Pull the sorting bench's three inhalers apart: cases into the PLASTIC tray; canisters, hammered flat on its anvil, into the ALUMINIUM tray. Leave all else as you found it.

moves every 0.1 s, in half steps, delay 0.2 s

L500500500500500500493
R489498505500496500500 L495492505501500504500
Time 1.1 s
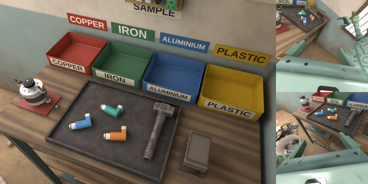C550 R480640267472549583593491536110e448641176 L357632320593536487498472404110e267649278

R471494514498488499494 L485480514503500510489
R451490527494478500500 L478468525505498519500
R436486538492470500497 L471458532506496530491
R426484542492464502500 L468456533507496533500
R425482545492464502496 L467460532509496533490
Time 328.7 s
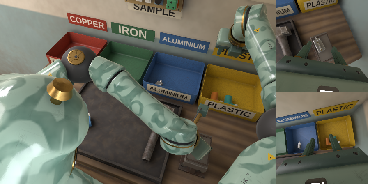C550 R579617393515587548596500470048e566582295 L549653324547582533558500419068e465587346

L503512503
L502504499
hold
hold
L500498500500500500460
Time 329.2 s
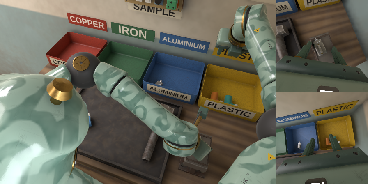C550 R579617393515587548596500470048e566582295 L551658326546582533559500419068e467591345

L500500500500500500460
L501500496500502500460
L514504482499504498490
L507504494500500500490
L500502500500502500490
L498502501499502498490
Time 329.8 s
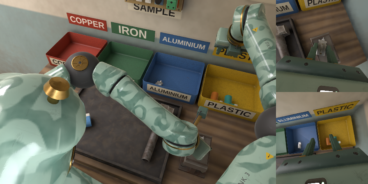C550 R579617393515587548596500470048e566582295 L551657326546582534559500420031e467591345

hold
hold
hold
hold
L497484503501498502500
L495468512499498502500
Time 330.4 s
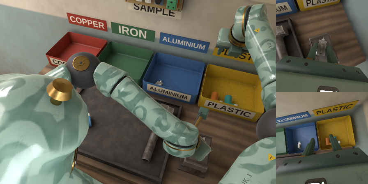C550 R579617393515587548596500470048e566582295 L551657325547582534559500419030e467591345

L487462543497494503500
L476470575497490503500
L471480593495488503500
L469492599493486506500
L469498601493484506500
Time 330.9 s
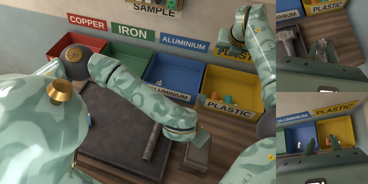C550 R579617393515587548596500470048e566582295 L548651334543583534562499422030e462587350

L471498601495484505500
L469496601496484507500
L471496601496486507500
L472496603495488505500
L471496601497490503500
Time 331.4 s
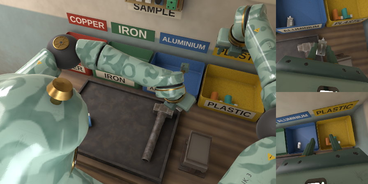C550 R579617393515587548596500470048e566582295 L540649362534587535573499431030e452588360

L470496599497492503500
L471496601497492503500
L471496601499492502500
L472496596501494502500
L475496577501496502500
